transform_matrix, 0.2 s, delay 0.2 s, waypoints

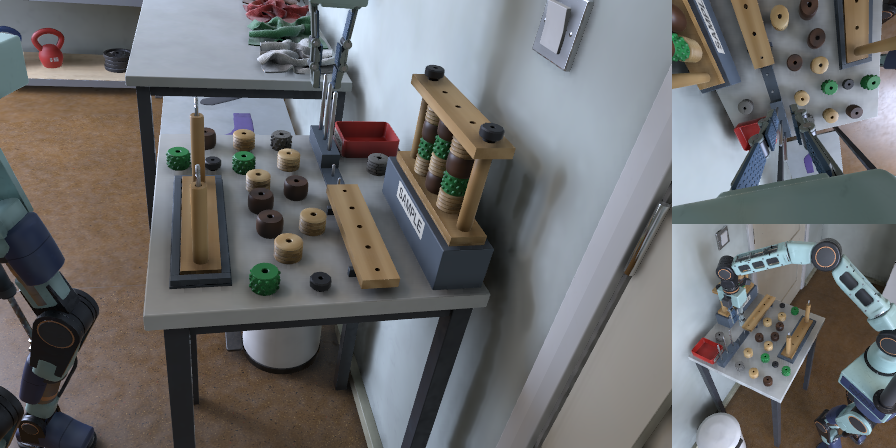R 570 303 200, -1 -1 -100, -92 -39 1, 24. Camera 726 -631 541, -9 82 -57, 98 19 11
matrix: 0.388 -0.922 -0.009 0.570 -0.922 -0.387 -0.009 0.303 0.005 0.011 -1.000 0.200; gripper: 0.024

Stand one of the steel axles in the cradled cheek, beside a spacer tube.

matrix: 0.388 -0.922 0.000 0.582 -0.922 -0.388 0.001 0.346 0.000 -0.001 -1.000 0.197
